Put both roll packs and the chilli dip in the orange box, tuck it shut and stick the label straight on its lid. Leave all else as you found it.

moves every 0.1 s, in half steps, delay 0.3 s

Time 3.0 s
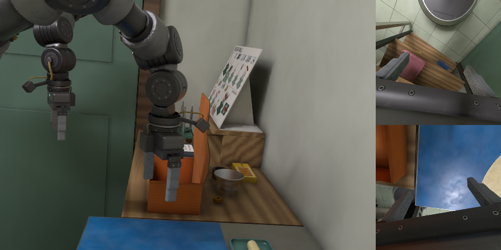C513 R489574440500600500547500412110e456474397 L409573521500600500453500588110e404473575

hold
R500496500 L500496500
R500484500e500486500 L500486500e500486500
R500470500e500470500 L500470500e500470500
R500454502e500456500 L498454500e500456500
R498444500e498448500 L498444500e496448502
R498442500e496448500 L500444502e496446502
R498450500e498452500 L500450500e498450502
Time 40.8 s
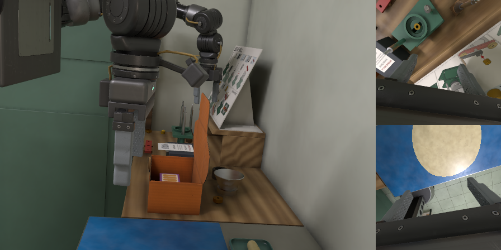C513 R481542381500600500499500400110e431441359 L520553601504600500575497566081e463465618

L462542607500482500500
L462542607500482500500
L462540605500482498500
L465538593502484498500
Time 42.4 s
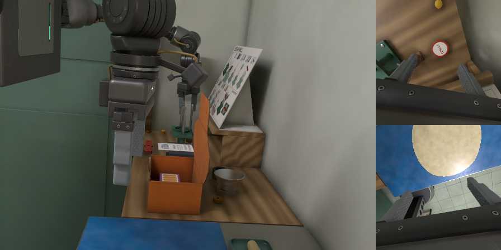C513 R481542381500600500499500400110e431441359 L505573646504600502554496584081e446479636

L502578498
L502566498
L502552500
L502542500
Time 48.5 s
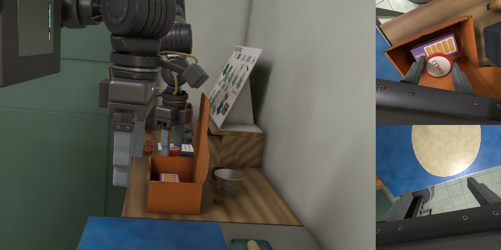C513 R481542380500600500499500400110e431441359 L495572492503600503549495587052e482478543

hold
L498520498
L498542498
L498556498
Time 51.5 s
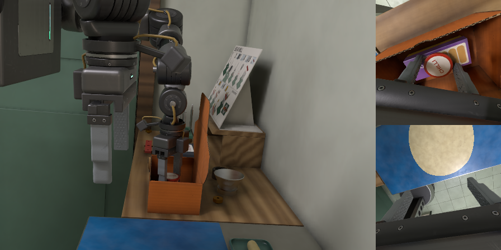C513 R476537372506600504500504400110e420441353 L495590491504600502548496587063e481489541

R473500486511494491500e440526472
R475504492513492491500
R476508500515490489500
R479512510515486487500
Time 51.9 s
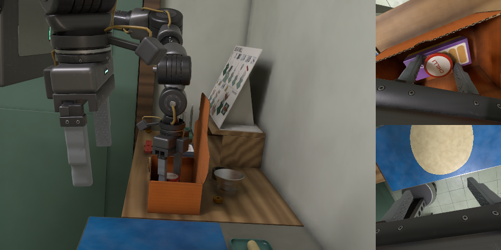C513 R471536368511599511503510401110e408443348 L495589491504600502548496587063e481489541

R482516518515484487500e452554476
R487518529517482486500
R494518540519478486500e466564479
R501518550520474484500e480574482
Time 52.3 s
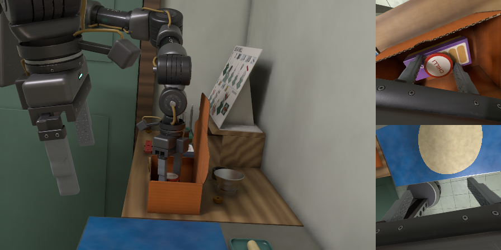C513 R466538368519595523514521403110e394455341 L495589491504600502548496587063e481489541

R507518561518472482500e487576485
R512516571518468480500e497578488
R517510582518464478500e509576491
R522504590518460476500e525578494
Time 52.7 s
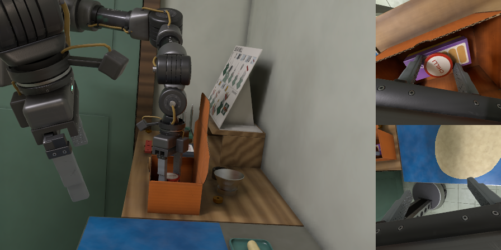C513 R466541376523590537529530409110e390465338 L495589491504600502548496587063e481489541

R525498597516458473500e534578499
R527492603514456473500e546568502
R526486607512454473500e557558509
R526476615511450469500e571546513
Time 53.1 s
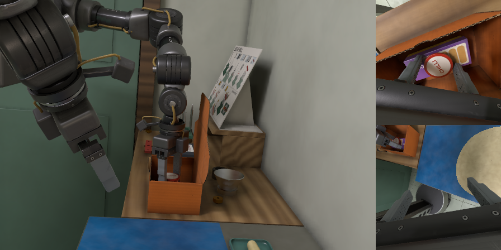C513 R469543392526581553556533424110e391480336 L495589491504600502548496587063e481489541

R522470614509448469500e577536517
R518466612507448468500e580526521
R512462608503446466500e586510524
R507460603499446466500e588496528
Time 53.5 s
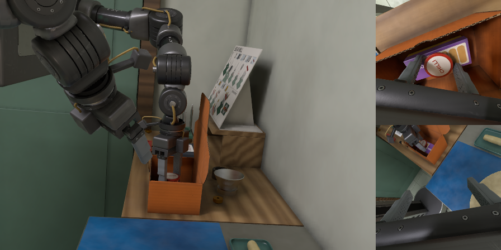C513 R474540413521571567582525448110e402492338 L495589491504600502548496587063e481489541

R499460596497446466500e589488532
R496460590495448467500e587472534
R490462583493448467500e583460536
R487464573489448467500e579450539
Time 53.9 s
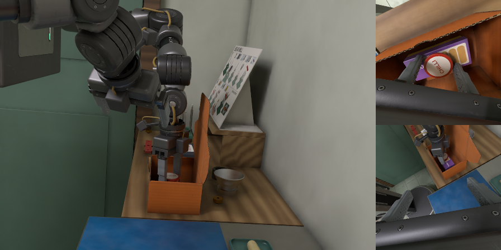C513 R476532436509567574599502487110e423494344 L495589491504600502548496587063e481489541

R484466563487450467500e569442540
R483470555485452468500e565436540
R484474547483454468500e556428541
R485476537481456470500e548422543
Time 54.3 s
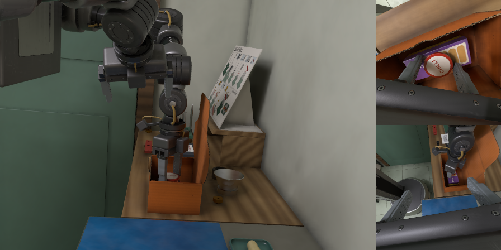C513 R474526449500570571597482518110e435488350 L495589491504600502548496587063e481489541

R486480527478460472500e540420544
R486482519478462474500e530420541
R487484513478464476500e522418540
R489486507478468478500e516420542
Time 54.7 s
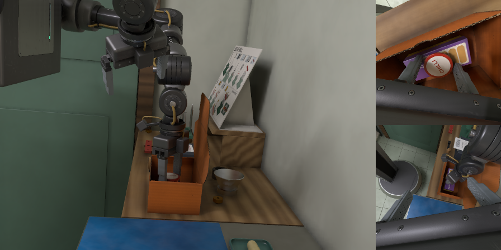C513 R471521458495579561581467549110e446474358 L495589491504600502548496587063e481489541

R492488501480472480500e509426539
R494488497480474482500e505430539
R497488494480476482500e501434536
R499490492479480484500e499438536
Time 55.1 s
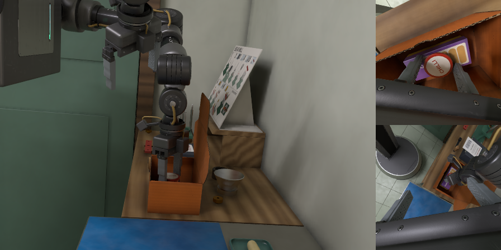C513 R469518460495588548561465571110e451459366 L495589491504600502548496587063e481489541

R499490490483482486500e493444532
R499490490485484489500e491450527
R499490488487486489500e488456523
R501492490487490491500e492462521
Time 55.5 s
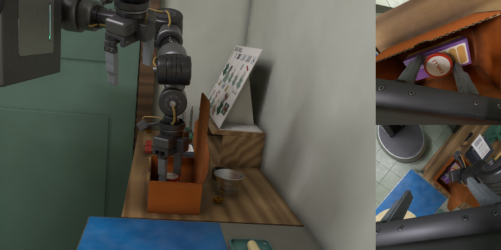C513 R469516459499594535545469584110e452446373 L495589491504600502548496587063e481489541

R501494490489492493500e492470519
R501494494492494495500e495478516
R500496496494496497500
R500496498496498498500
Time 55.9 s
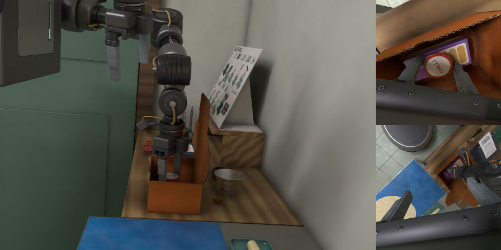C513 R469514456503596527536474590110e450437378 L495589491504600502548496587063e481489541

R500500498
hold
hold
hold
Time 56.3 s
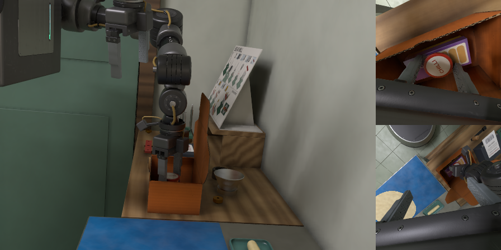C513 R469514456504597523533477592110e449434380 L495589491504600502548496587063e481489541

L500478500
L500456500
L498444502500502500500
L495448506500506500500
L491456511502518500500
L488460517502528500500
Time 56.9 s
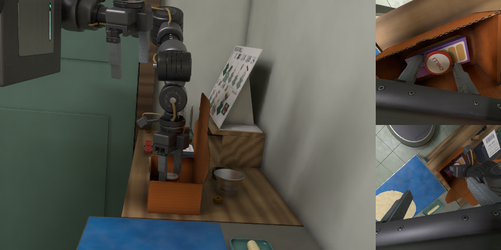C513 R469514455504597523533477592110e449434380 L495586491504600502549496587063e481487542

L484464521502536500500
L482466524502540502500
L480468526502542502500
L480470524502542500500e500462526
